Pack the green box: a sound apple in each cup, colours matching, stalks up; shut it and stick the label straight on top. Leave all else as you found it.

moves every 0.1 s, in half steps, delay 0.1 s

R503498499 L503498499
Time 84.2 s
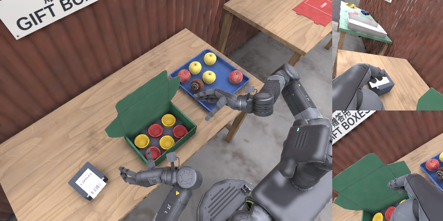C559 R531689367413539469472512595096t515488623i521606624m504606625r487607622l472604602e628699410 L467701316448547572581500558096t515512623i521394624m504394625r487393622l472396602e479707233

R504490500 L503490499
R505474498502500501500e501486494 L505472498502500501500e504486502
R506454496e503472488 L506452496e506474501
R506442496e505462485 L506442496e509470504
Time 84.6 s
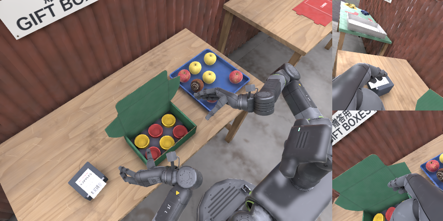C559 R531685367413539470472512595096t515488623i521606624m504606625r487607622l472604602e628698410 L467697316448546572581500558096t515512623i521394624m504394625r487393622l472396602e479707234

R504444497e507460486 L504444497e506474510
R502452501e509462487 L501452503e508476511
R500464504e511468487 L500464504e510476503
R500482504498500499500e512482490 L500480504498500499500e510480498
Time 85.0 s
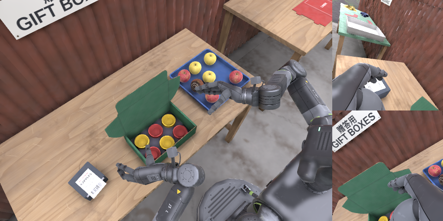C559 R531675366413539470472511595096t515488623i521606624m504606625r487607622l472604602e629689407 L467687316448546572581500558096t515512623i521394624m504394625r487393622l472396602e481701235

R501494503e504496495
L502500501
hold
R502494501
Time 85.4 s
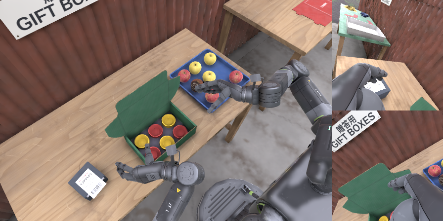C559 R531674367413539469472512595096t515488623i521606624m504606625r487607622l472604602e631688406 L467686316449547572581500558096t515512623i521394624m504394625r487393622l472396602e482699235

hold
hold
Lr500502500
Li501500500m501500500r500520501l501508504
Li502500500m502500500r501552487l503537506
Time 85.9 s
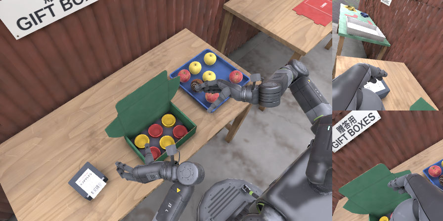C559 R531674367413539469472512595096t515488623i521606624m504606625r487607622l472604602e630688406 L467686316449547572581500558096t515512623i521394624m504394625r487394622l472396602e482699235

Lr502563458l507561486
Li502500500r502544447l507556457
Lr502516459l505528452
Lr501502485l501504470
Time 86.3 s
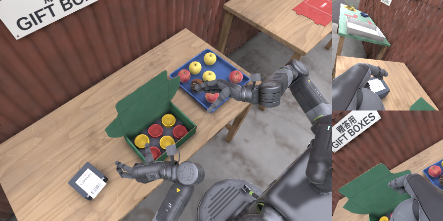C559 R531674367413539469472512595096t515488623i521606624m504606625r487607622l472604602e630688406 L467686316449547572581500558096t515512623i523395624m506394625r489460577l480461579e482699235

Lr500500498l500499493
Lr500500498l500500498
Rr500499500 Lr500500498l500500498
Ri501500500m501500500r500480501l501492504 Lr500500498l500500498
Ri502500500m502500500r501448487l503463506 Lr500500498
Rr502436457l507439486
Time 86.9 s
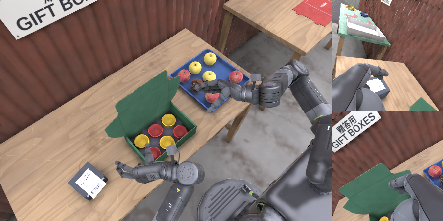C559 R531674367413539469472512595096t515488623i521606624m504606625r487602622l472603603e630688406 L467686316449547572581500558096t515512623i524395624m506394625r490460568l479461560e482699235

Ri502500500r502456447l507444457
Rr502484459l505472452
Rr501498485l501495470
Rr500500498l500501493
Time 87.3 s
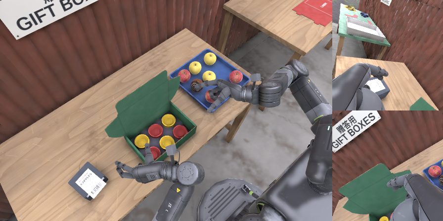C559 R531674367413539469472512595096t515488623i524605624m506606625r490540572l480538570e630688406 L467686316448547572581500558096t515512623i524395624m506394625r490460567l479461560e482699235

R504500502497500501500t500502501i500498501m500497500r500500497l500500497 L503500504499502502500
R506506519482498500500t500504501i500496501m500498500 L494518522491516500500
R510514538462496499500t500511503i500493502m500495501l500500497 L485540544482532500500
R513522555445496499500t500502501i500499500m500499500l500500499 L477562560475550501500
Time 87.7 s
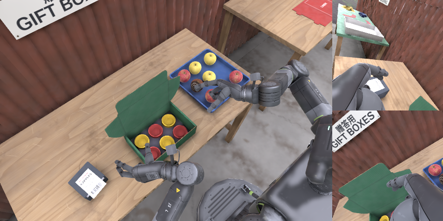C559 R531674368413537467471516594096t515490624i524604625m506604625r490540567l479539560e632689406 L466687318451548573583501555096t515512623i524395624m506394625r490460567l479461560e482699234

R516528563432496502500t500498500 L475576570470562503500
R517528569426496506500i500503499 L473586565471570508500
R518526567424498509500 L474588557477572515500
R519522565425502512500 L476586540483572521500
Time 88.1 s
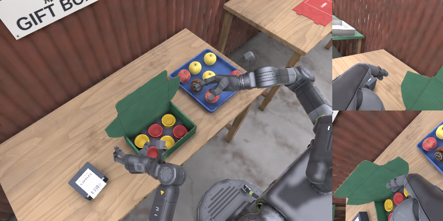C559 R533679379414518452468554578096t515492624i524602625m506603625r490540566l479539559e644699406 L462703331479562576598510518096t515512623i524395624m506394625r490460567l479461560e485699225

R518520562426506515500 L475578523490570529500
R519518561427508518500 L475568501499566538500
R518518558429508521500 L476558486504560542500
R515514547445508517500 L482538478507544537500
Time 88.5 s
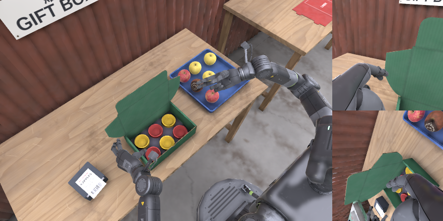C559 R537682392413485454463583542096t515490624i524603625m506603625r490540566l479539559e654710402 L458719336503567575592528471096t515512623i524395624m506394625r490460567l479461560e489695215

R510510534463506513500 L486520478508528529500
R508506524471506510500 L490510479508520524500
R509506522473506509500 L494510481509518522500
R509504522473506509500 L494510481507518521500
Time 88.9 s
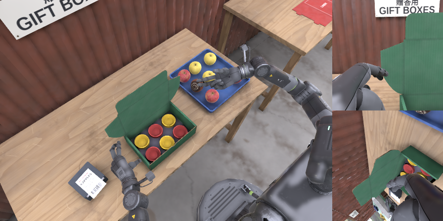C559 R539684400413463466456588517096t515490624i524603625m506603625r490540566l479539559e658718399 L454725332507564576574548453096t515512623i524395624m506394625r490460567l479461560e492694210

R509506527471506513500 L491510473507516526500
R510508529466506515500 L488504465512516530500
R511508532463508515500 L486502460515514534500e546592484
R512508535462510515500 L488498456515514537500e548594493
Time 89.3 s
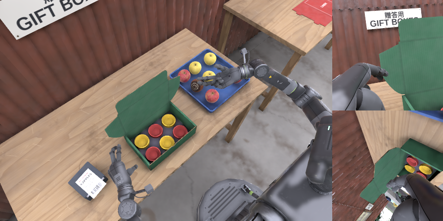C559 R540685406416451479449586501096t515490624i524603625m506603625r490540566l479539559e660723396 L452727327506561579558563448096t515512623i524395624m506394625r490460567l479461560e496705207

R513512546452514521500 L488492443519516547500
R517516557440516526500 L486486429525518557500
R517518564434518530500 L488484425526516560500
R518520567434520530500 L494484435524510552500
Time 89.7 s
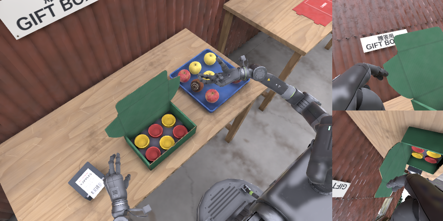C559 R543687416423437505437575479096t515490624i524603625m506603625r490540566l479539559e661730391 L449725316497550587529583453096t515512623i524395624m506394625r490460567l479461560e507724207

R517522569431522531500 L499484457516506535500
R517522569433522532500 L501488480509504518500
R517524569434522530500 L502490496
R517526571434522530500
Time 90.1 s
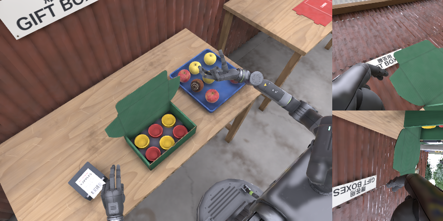C559 R547691431441434546420545461096t515490624i524603625m506603625r490540566l479539559e660738385 L448723306490538592504593462096t515512623i524395624m506394625r490460567l479461560e513733209

R517526571434522530500
R518528571434522530500
R521534575432524529500
R521538575430524528500
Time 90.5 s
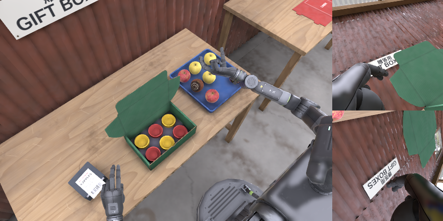C559 R550697446462453579408509461096t515490624i524603625m506603625r490540566l479539559e662732389 L448722306490537592503593463096t515512623i524395624m506394625r490460567l479461560e513733210

R518540571431524526500
R518540571432522525500
R517542571430520524500
R517542569430520524500
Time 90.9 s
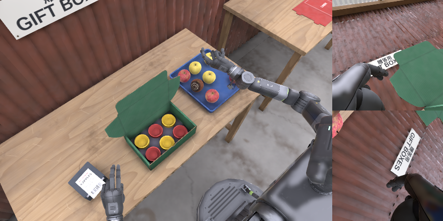C559 R555707462482491598405476481096t515490624i524603625m506603625r490540566l479539559e660727394 L448722307490537592503593463096t515512623i524395624m506394625r490460567l479461560e512733210

R518544567429518523500
R517544564428516520500
R517544564428516520500
R517542560426516519500
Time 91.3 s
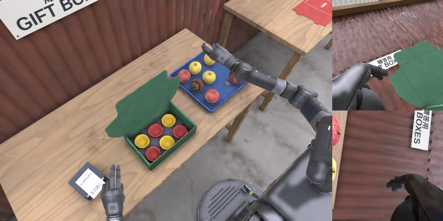C559 R558718476493536593409459509096t515490624i524603625m506603625r490540566l479539559e655720398 L448722307490537592503593463096t515512623i524395624m506394625r490460567l479461560e512733210

R516540554426514519500
R514534549426512519500
R512532544430512519500
R509524536435512519500
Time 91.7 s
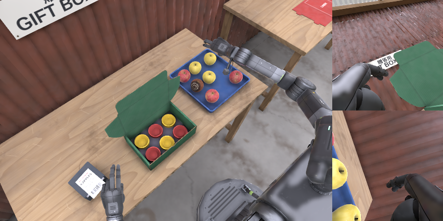C559 R562728486494576565417460539096t515490624i524603625m506603625r490540566l479539559e649711402 L448722307490537592503593463096t515512623i524395624m506394625r490460567l479461560e512733210

R509518527448510515500
R506510514466506510500
R504506506484502505500
R504500502
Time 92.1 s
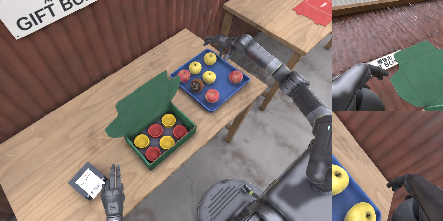C559 R563733491489593534424470557096t515490624i524603625m506603625r490540566l479539559e639704404 L448723307490538592503593463096t515512623i524395624m506394625r490460567l479461560e512733210

hold
hold
hold
hold
hold
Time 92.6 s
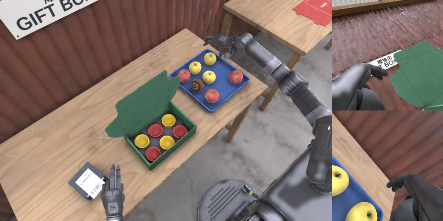C559 R563733491488594532424470558096t515490624i524603625m506603625r490540566l479539559e638704404 L448723307490538592503593463096t515512623i524395624m506394625r490460567l479461560e512733210

R504496497 L503494499
hold
hold
hold
R503518499t500506501i500496501m500497500
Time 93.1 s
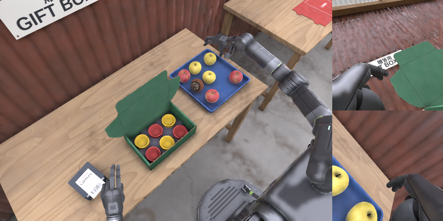C559 R563733491488594532424470558096t515490624i524603625m506603625r490540566l479539559e639704404 L448722307490537592503593463096t515512623i524395624m506394625r490460567l479461560e512733209

R502542501t500508501i500493501m500495500
R500562500i500494500
R500568500t500505500i500496500m500495500 L503498499
R501562498t499504500i500497500m501495500
